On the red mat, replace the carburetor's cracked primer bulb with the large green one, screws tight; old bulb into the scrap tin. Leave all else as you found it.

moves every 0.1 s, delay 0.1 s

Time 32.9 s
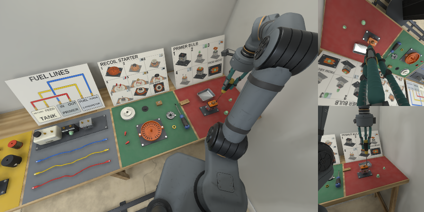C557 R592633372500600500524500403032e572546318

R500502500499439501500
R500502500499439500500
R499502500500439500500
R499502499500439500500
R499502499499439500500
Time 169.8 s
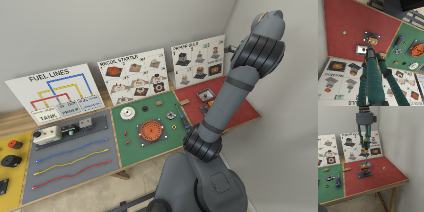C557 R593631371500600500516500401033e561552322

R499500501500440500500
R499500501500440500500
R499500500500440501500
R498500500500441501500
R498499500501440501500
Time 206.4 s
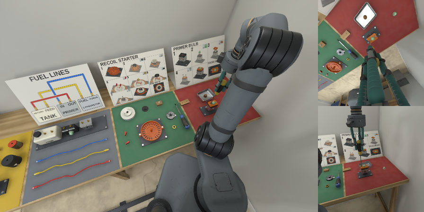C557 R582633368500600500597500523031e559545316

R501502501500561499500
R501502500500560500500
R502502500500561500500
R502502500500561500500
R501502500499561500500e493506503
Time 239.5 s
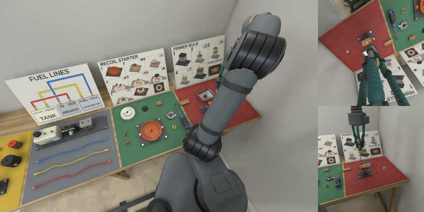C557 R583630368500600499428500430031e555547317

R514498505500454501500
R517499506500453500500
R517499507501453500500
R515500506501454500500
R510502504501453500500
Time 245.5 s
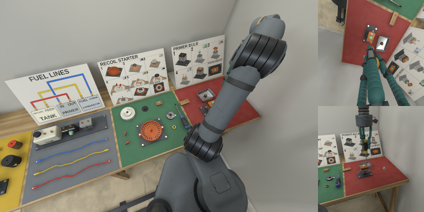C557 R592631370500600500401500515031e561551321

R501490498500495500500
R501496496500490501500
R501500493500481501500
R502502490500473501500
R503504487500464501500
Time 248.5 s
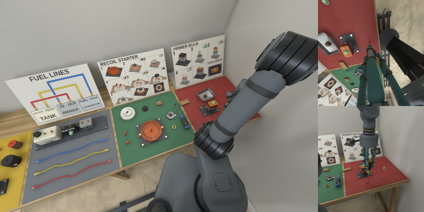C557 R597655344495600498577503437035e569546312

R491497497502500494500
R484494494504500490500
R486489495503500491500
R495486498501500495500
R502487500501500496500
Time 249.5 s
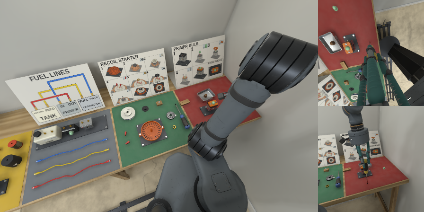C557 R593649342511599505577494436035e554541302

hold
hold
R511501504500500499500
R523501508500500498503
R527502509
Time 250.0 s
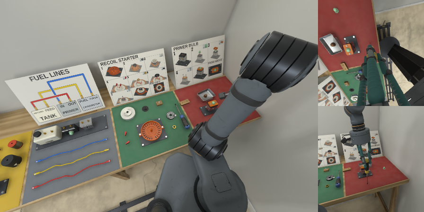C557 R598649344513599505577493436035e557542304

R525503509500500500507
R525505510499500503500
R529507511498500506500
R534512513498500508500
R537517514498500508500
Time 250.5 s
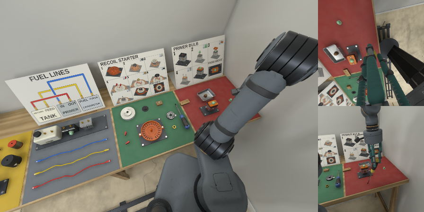C557 R615653350503600501577498437042e574547313

R536524514499500505500
R535530513500500502492
R533535512
R530538511
R525540510
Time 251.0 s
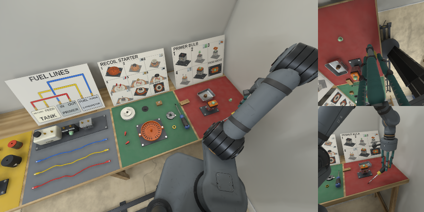C557 R631669356499600499577500436039e596562324

R520540508
R513536505e512525509
R508531504
R504523502501500498505
R502516501
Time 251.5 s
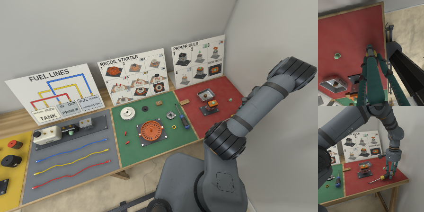C557 R638687359499600499577500436039e605575330

R501508501
hold
hold
hold
hold
hold
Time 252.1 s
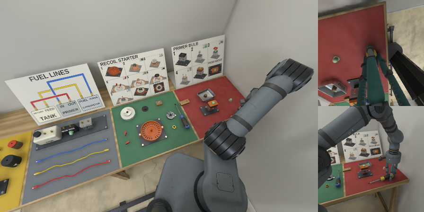C557 R638689359500600500577500437038e605576330

R500500500500500500510
hold
hold
hold
R500497500
R500491500
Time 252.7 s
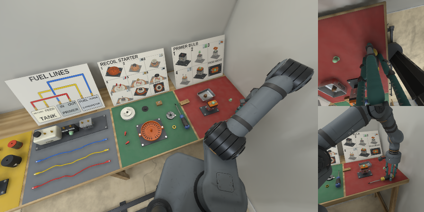C557 R638689359500600500577500437049e605576330

R500483500500500500540
R500477500500500500540
R500468500500500500540
R500459500500500500540
R500451500500500500535
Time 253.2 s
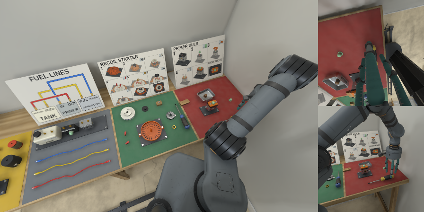C557 R638676359500600500577500436069e601567326

R500445500
R501445500
R501450500
R500463500
R500478501
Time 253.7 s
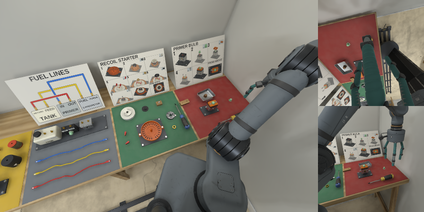C557 R638648359501600501577500436100e597557320

R500489501
R500495500
R500497500
R500498500
hold
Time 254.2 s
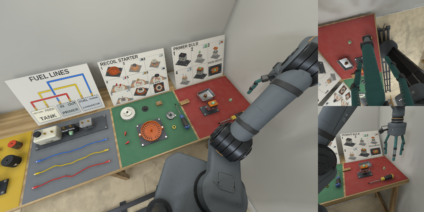C557 R638643359500600500577500436100e597556320

hold
hold
hold
hold
hold
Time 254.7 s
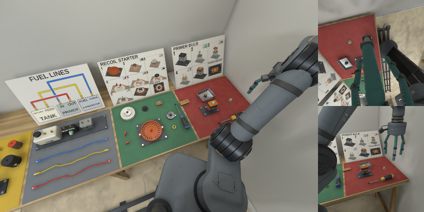C557 R638643359500600500577500436100e597556320

hold
hold
hold
hold
hold
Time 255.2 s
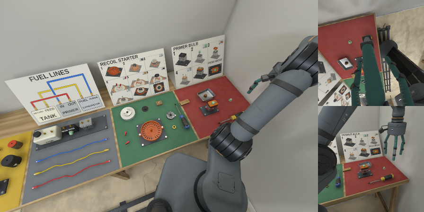C557 R638643359500600500577500436100e597556320

done
